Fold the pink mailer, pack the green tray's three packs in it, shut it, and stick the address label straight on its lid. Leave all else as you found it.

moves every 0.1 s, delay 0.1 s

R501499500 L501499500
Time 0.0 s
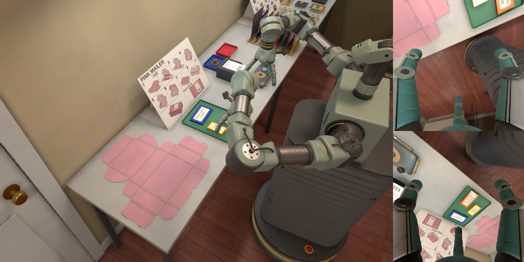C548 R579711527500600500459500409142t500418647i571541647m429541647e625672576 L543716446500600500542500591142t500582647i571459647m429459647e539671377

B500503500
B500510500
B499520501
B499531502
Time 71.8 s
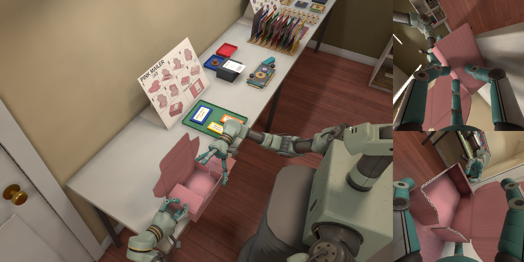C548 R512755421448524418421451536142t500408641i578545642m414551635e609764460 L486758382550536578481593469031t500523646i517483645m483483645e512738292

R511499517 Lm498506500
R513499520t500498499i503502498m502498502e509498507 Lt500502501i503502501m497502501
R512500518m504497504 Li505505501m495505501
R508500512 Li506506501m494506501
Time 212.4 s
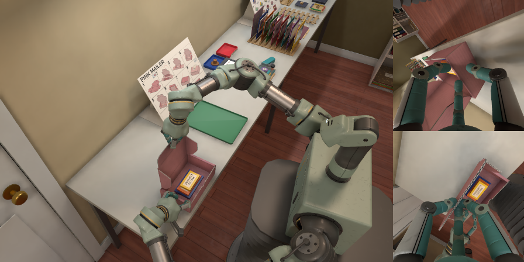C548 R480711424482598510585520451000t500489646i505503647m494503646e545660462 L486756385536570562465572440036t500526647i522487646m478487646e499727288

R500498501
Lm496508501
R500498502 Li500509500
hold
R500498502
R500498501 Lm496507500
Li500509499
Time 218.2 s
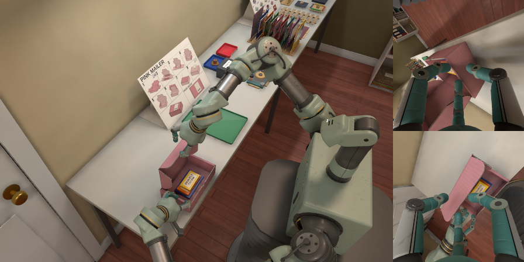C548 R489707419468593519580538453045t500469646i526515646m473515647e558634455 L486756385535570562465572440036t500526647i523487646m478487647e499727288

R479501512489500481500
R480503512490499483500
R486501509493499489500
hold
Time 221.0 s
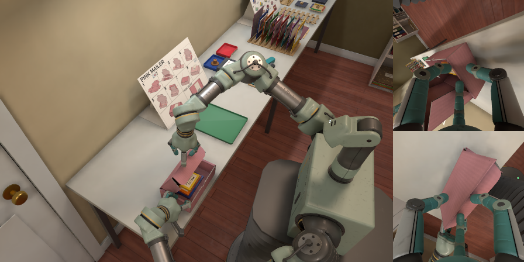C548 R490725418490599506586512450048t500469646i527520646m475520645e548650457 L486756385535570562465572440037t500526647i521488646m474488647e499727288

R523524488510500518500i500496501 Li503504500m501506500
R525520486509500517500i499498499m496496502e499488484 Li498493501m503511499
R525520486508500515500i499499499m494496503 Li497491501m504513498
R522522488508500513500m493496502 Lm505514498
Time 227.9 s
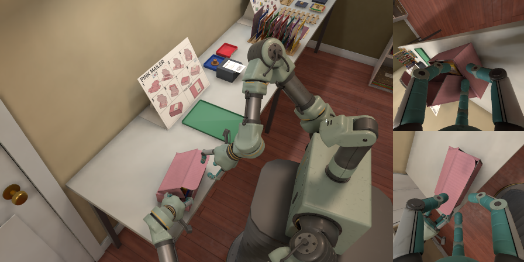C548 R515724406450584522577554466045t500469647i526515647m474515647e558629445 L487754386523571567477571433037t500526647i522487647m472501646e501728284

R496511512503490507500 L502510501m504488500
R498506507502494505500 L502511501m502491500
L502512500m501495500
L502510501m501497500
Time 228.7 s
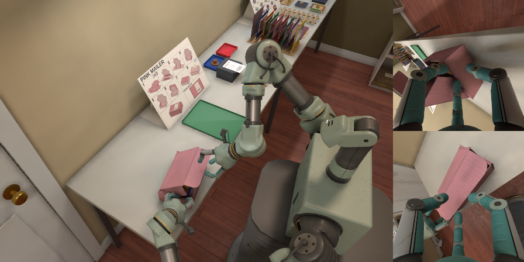C548 R512728410441579518575562477045t500469647i526515647m474515647e556632448 L487757386520570569479572433040t500526647i523481647m478483646e503731283

Li498509499
Li498510499m500504501
Lm500505501
R496504503500501500500 Li498511499
R489509506 Li498512499m499505502
R485513508e490512502 Li498513498m499505501
R484513507500501500500e490512502 Li498514498m499505501
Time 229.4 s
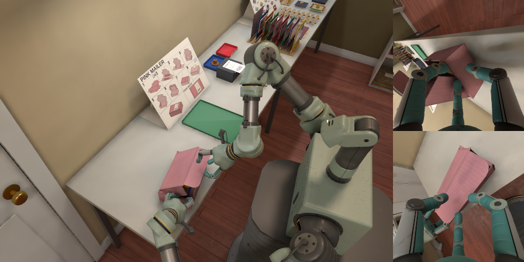C548 R510730411441579519575562476045t500469647i526515647m474515647e555633449 L487757386520569569479572434038t500526647i523482647m478485646e503731283

R486512506e491512502 Li497514498m499505501
R486512505e491513503 Li497515497m498505501
R487512506e492512503 Li497516497m498505501
R486512506499500500500e492512503
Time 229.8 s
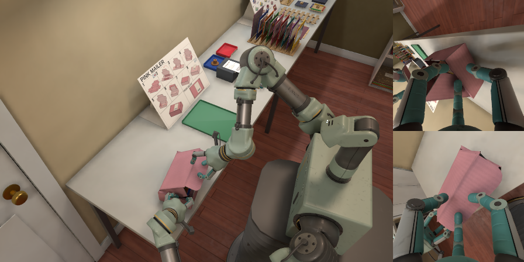C548 R505735413442579519575562476045t500469647i526515647m474515647e552638450 L487757386520569569479572434037t500526647i523483647m478486646e503731283

R488511505499500499500e493512504 Li497517497m498505501
R488511505499500498500
R490511504499500498500i501500500 Li498517496
R492512504499500498500 Li498518496
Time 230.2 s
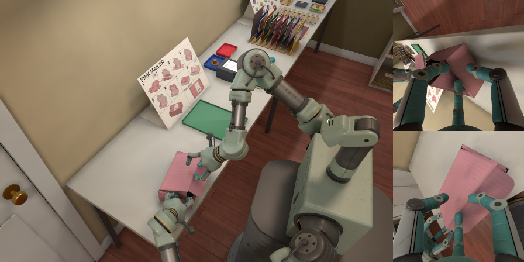C548 R500739415443580519576560475045t500469647i525515646m474515647e550642451 L487757386520569569479572434037t500526647i522484647m478487647e503731283

R498513501499500497500 Lm498504501
R503512500499500496500 Lm497504501
R504509499 Li497519495
R503504500m499501500
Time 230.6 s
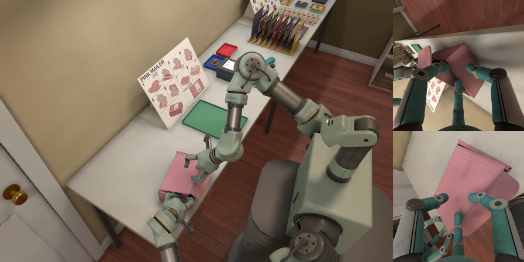C548 R499744415446582518578557474044t500469647i526514646m474514646e547646452 L487757386520569569479572434036t500526647i523485647m478488646e503731283

Ri501501500m499502500
Li497520495
hold
Ri501502501 Lm496503502
hold
R501499500t500497500i503503501m497504501 Li497521494
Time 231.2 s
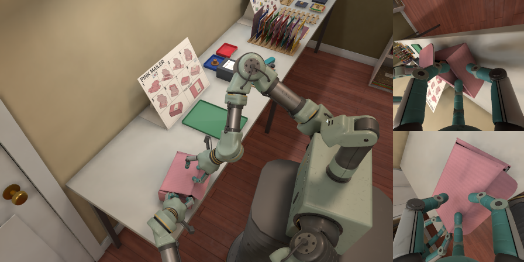C548 R500745415447583517579556474045t500469647i527515646m473515646e547646452 L487756386520569569480572434036t500526647i523485647m478488646e503731283

R504493499t500495500i506505500m495504500
R509484497500500502500i507505500m495503500 Lm496502502
R513478496501500503500m496502500e510481494 Li497521494m495502502
R517476495501500503500m499500500 Li497522494m495501502
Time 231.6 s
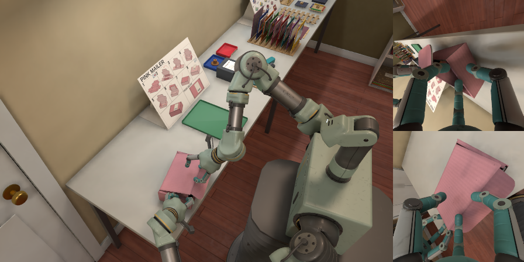C548 R501742414446582517578557474055t500465647i531518647m470518647e548645452 L487756386520569570480572434036t500526647i523486647m478488646e503731283

R521479494501500502500i500501500
R525481492501501502500i499499500
R527483491501501502500i498498500 Li497522494m495500502
R528484491501500503500e508483488
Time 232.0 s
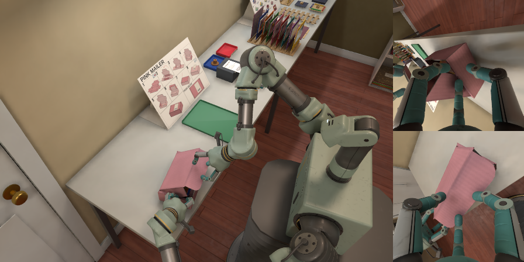C548 R508735412443580519576560475058t500464647i533520647m469518647e552637449 L487756386520569570480572434036t500526647i523486647m478488646e503731283

R521489494e506488491 Li497523493
R511494497
R503498500 Lm495499502
Lm495499502
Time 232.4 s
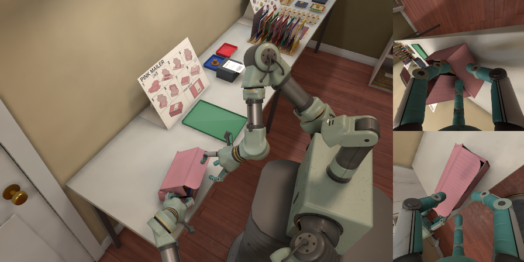C548 R516730409441579519575562476056t500464647i532518647m469518647e554633446 L487756386520569570480572434036t500526647i522486646m478489646e503731283

Lm495498502
hold
Li497523494
hold
Lm495497503
hold
R498506500503503502500 Li497524494
R496514500508505504500
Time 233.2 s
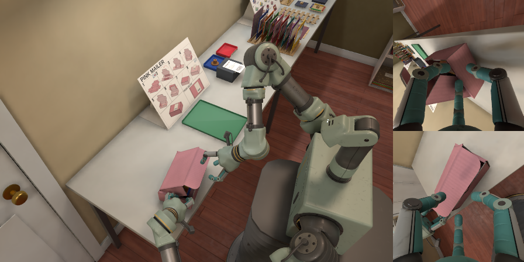C548 R516730409441579519575562476056t500464647i532518647m469518647e554633446 L487756386520569569480572434036t500526647i522486646m478488646e503731283

R493520500510506506500 Lm494496503
R492519501508505506500
R491516504505504504500
R491513506
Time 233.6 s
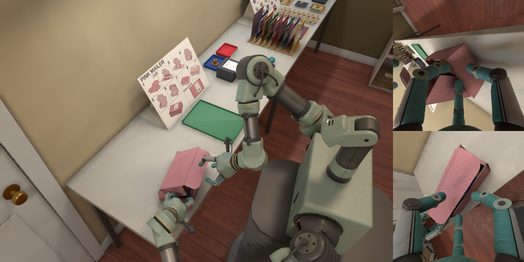C548 R513736410438573531569568477056t500464647i532518647m469518647e547637434 L487756386520569569480572434036t500526647i522486647m478488646e503731283

R492509506501500501500 Li498525493m494496502
R493506505e497505499
R491497505 Lm494495502
R489488505 Li498525493m494495503
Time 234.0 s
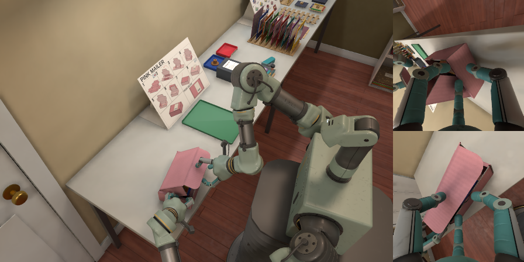C548 R510740412438571533568570478056t500464647i532518647m469518647e544641432 L487756386521569569480572434036t500526647i522486647m478488646e503731283

R486480506499500500500
R484476506498499500500 Li498526493
R483474507498499499500 Lm494494503
R482474507
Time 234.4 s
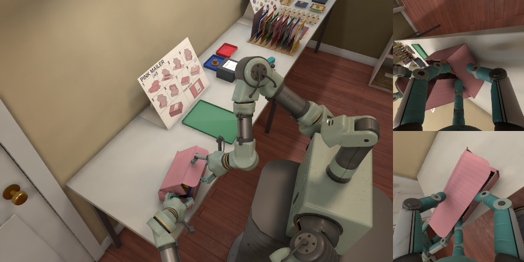C548 R505735413437571532568570478056t500464647i532518647m469518647e548637436 L487756386521569569480572434036t500526647i522486646m478488646e503731283

R481475507499499499500
R480477507498499499500e514490514
R478478508498499499500
R477479508498499499500 Li498527493m494493503
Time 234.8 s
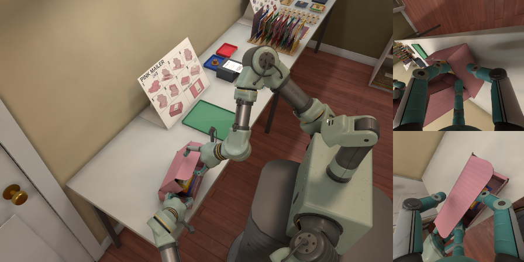C548 R499727415438572531569569477056t500464647i531518647m469518647e553632443 L487756386521569569480572434036t500526647i522486646m478488646e503731283

R476481509
R475483509499499499500
R482488507499499500500
R491493504
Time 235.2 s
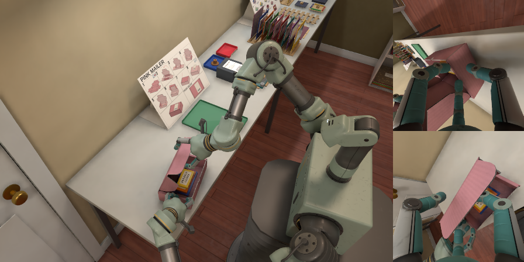C548 R489719419439574528570567477056t500464647i531519647m469518647e556631447 L487756386521569569480572434036t500526647i522486647m478488646e503731283

Lm493493503
hold
Ri499499500 Li499528493m493492504
hold
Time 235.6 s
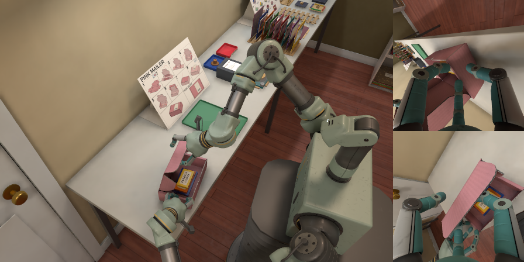C548 R487717419439574527570567477056t500464647i531519647m469518647e557631448 L487756386521569569480572434036t500526647i522486647m478488646e503731283

Ri499498500 Li499528492m493492503
Lm493492503
hold
Rt500503500i497497499m502499500
Rt500505500i495497500m504497500 Li499529492
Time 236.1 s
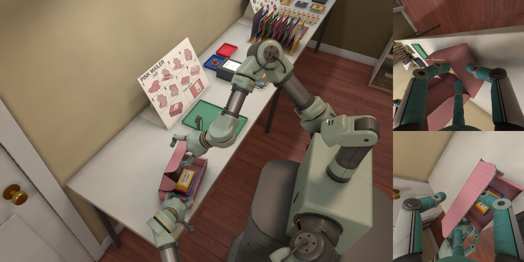C548 R487717419438574527570567477056t500464647i531518647m469518647e557631448 L487756386521569569481572434036t500526647i522486647m478488647e503731283

R500500500t500505500 Lm493491503
Rt500505500i496497500m504498500
Rt500505500i495497500m504498500 Lm493491503
Rt500505500i495497500m504498500 Li499529491
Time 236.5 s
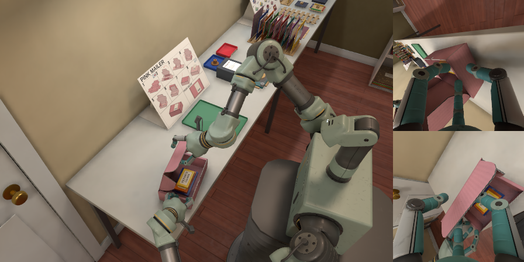C548 R487717419438574527570567477047t500469647i528516647m472516646e557631448 L487756386521569569481572434036t500526647i522486647m478487647e503731283

Rt500505500i495497499m504498500 Lm495495502
Rt500505500i495496499m504498500 Lm503505498
Rt500505500i495497500m504498500 Li500526493m505507497
R500499500t500505500i496497500m504497500 Li500526494
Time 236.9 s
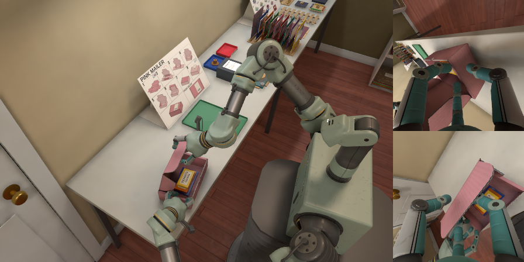C548 R487717419438574527570567477035t500476647i522513647m477514647e557631448 L488756387522569569480572434040t500526647i521489645m472481649e502731283

Rt500505500i496497500m504497500 Li501525495m503503499
R501499500500501500500t500505500i495497500m504497500
Rt500505500i495497500m505497500 Li501525496
Rt500505500i495496500m505497500 Li501525496
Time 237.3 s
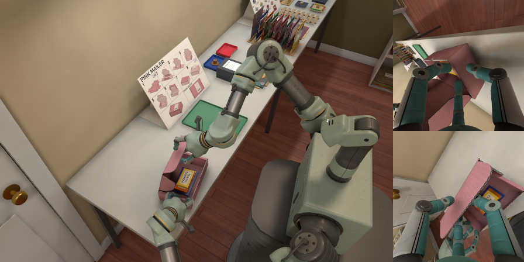C548 R487717419439574528570567476024t500482647i518511647m481511647e557631448 L488756387522569569480572434035t500526647i522489645m477487647e502731283

Rt500505500i495496499m505497500 Li501524496
Rt500505500i494496499m505497499
Rt500505500i494496499m505497499 Li502524496
Rt500505500m505497500 L502512499
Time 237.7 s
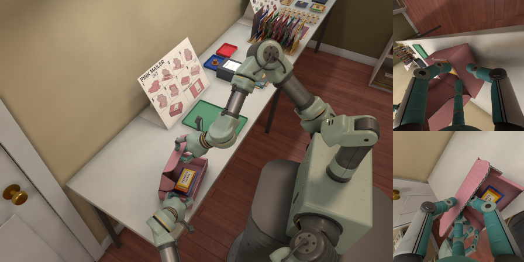C548 R487717419439574528570567476012t500489647i513508647m486508647e557631447 L487756387522569569480572434035t500526647i522489646m477487647e502731283

Rt500500499i495496499
Rt500500499i494496499m505497499 Li502523496
Rm506496499
Ri495496499m506496499
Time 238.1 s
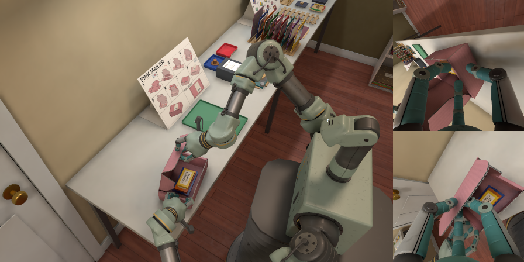C548 R487717419439574528570567476006t500489647i509506648m490506647e557631447 L487756386522569569480572434035t500526647i522488646m477487647e502731283

Rt500501500
Rt500506497i492494495m507495495 Li503522496
Rt500513493i485490489m513492490
R499505501503502503500t500518489i479487483m519488484
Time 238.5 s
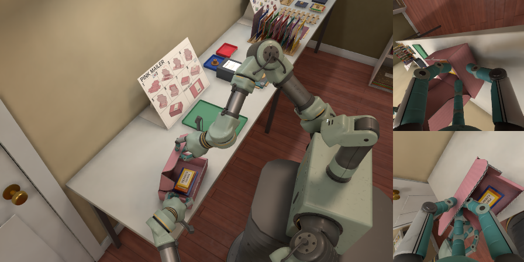C548 R487717419439574528570567476003t500488647i507505648m493505648e557631447 L487756386522569569480572434035t500526647i522488646m477487647e502731283

R497514501506503507500t500517490
R496522500509505512500t500516491i480488485e476511465
R495526499511507515500 Li504521497
R494528499512508516500i480487485
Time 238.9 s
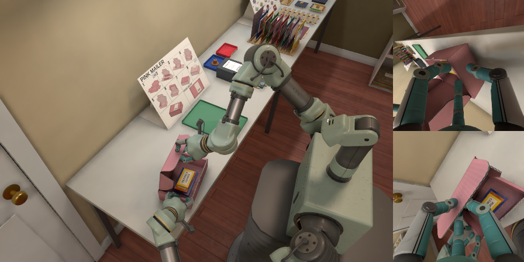C548 R486721420434567535564574478000t500490646i505504647m494504646e553632442 L488756387521569569480572434035t500526647i522488646m477487647e502731283

R493531499512508516500m518489487
R494526499508505511500e474531466 Li505521497
hold
R499512499t500518493i486490490m513493492
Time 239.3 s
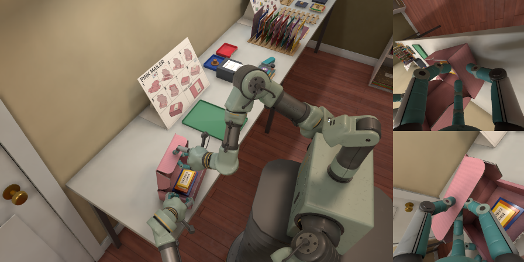C548 R484726421426547549545588484003t500485647i505505647m495503645e543640423 L488756387521569569480572434035t500526647i521488646m477487647e502731284

R500510499500500496500t500514495i491493494m507497496 Li506521497
Rt500513495i493494495m505498497
hold
Lm500502500
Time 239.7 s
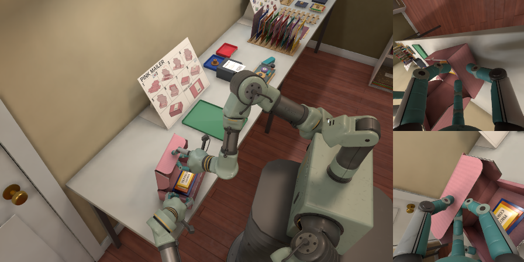C548 R484728421425543551541590485006t500481649i505505647m494503646e541642422 L487756387521569569480572434036t500526647i522487646m478486647e502731283

Ri493493495 Li506521498
Lm499502499
Rt500513495i495494496m505497497
R501506499499499496500t500505499i498497499m502499499 Lm499502499
R501507499498499495500t500499500i501500500m499500500
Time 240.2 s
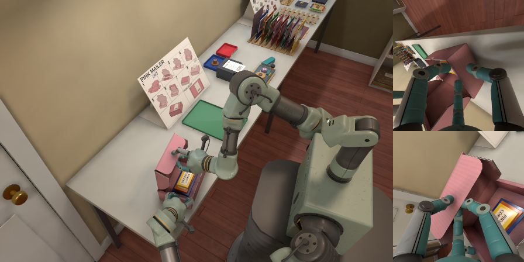C548 R483729420426543551542590485007t500481649i505506647m493503646e541642422 L487756386521569569480572434036t500526647i522487646m478487646e502731283

R501508499498499495500t500499500i502501500m498501500
R501506499498500495500t500499499i503502500m498502500 Lm500499501
R501505499t500499499i503502500m497502500 Li506522498
R501505499499500496500t500497497i512506500m489507500
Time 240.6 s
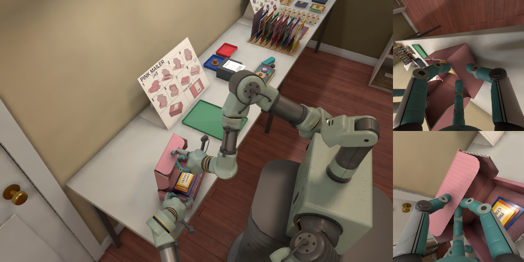C548 R484730420427546551545588484014t500474650i507507647m491504647e541643423 L487756386521569569480572434036t500526647i522487647m477488646e502731283

R501505499t500490496i518509499m483510500
R501504500499500496500t500482495i523511499m478513500 Li506522497
R502504500t500480495i520510499m481511500
R502504500499500497500t500485496 Lm500499500
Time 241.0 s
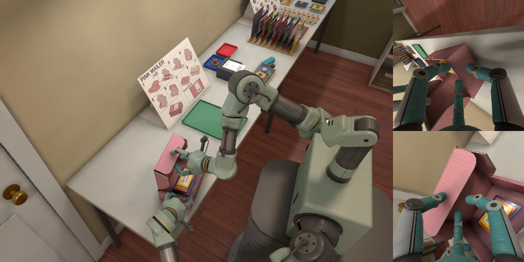C548 R484732420429549551548586483046t500462647i523515647m476513647e541643424 L487756386521569569480572434036t500526647i523487647m477487647e502731283

R502504500499499497500t500492498m494504500
R501503500499500497500t500498500
R501503500499500497500t500502501
R502503500499500497500t500506502
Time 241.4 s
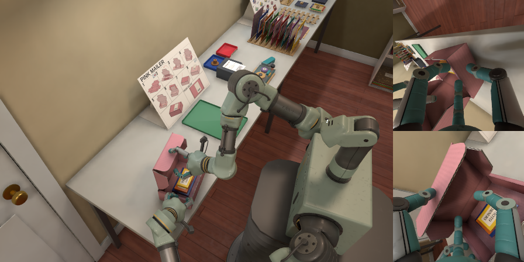C548 R485733420431552550551584482076t500445643i536521646m464521647e541644425 L487756386521569569480572434036t500526647i523487647m477487646e502731283

R502503500498500497500t500508502
R502504500499500497500t500510502
R501504501499500497500t500510502
R501504501499500497500t500510501
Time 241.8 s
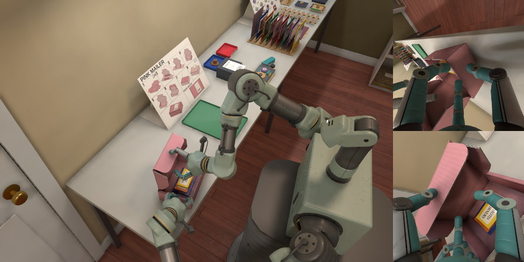C548 R485734419432555549553583481074t500449645i536521646m464521647e541644427 L487756386521569569480572434036t500526647i523487647m477487646e502731283

R501503501t500509501
Rt500508500
hold
Rt500508500 Li506522496
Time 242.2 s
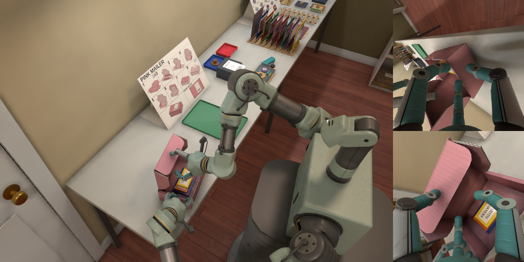C548 R486735419433556549554582481071t500453647i536521646m464521647e541644427 L487756386521569569480572434036t500526647i523487647m477487646e502731283

hold
hold
Rt500507499 Lm500499501
hold
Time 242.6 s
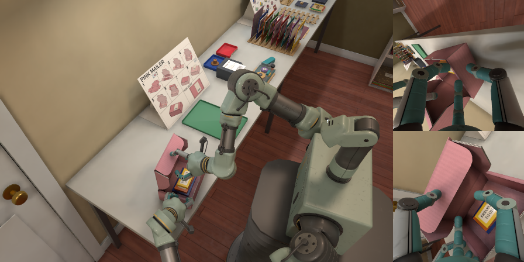C548 R486735419433556549554582481070t500455647i536521646m464521647e541644427 L487756386521569569480572434036t500526647i523487646m478487646e502731283

R500503502 L503511500497501500500i505523497
R500505502499500497500t500507499
R500507502 L504512501497501499500
R500508502499500497500 L504513501497501498500
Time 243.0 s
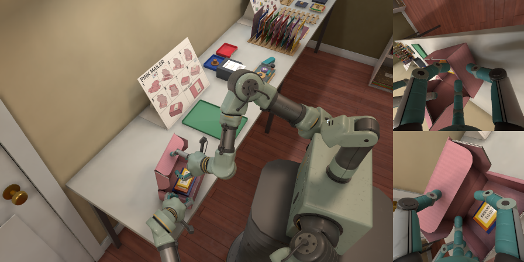C548 R486735419433556549554582481070t500455647i536521646m464521647e541644427 L487756386521569569481572434036t500526647i523486647m478487646e502731283

R499508502499500497500t500506499 L504513501496501498500
R499507502 L504514501496501498500m499500501
R500506502499501497500 L505514501496501498500m498501501
Rt500503499 Li503524496
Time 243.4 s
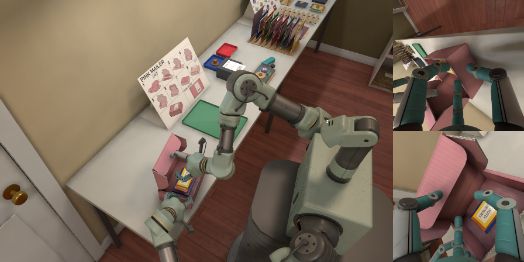C548 R485737419435558548556580480068t500457646i536521646m464521647e540646428 L487756386523569569483572433037t500526647i524486647m479486646e502731284

R500502501
Rt500501500 Li503524495m497502502
Li502524495m497503502
Rt500501500
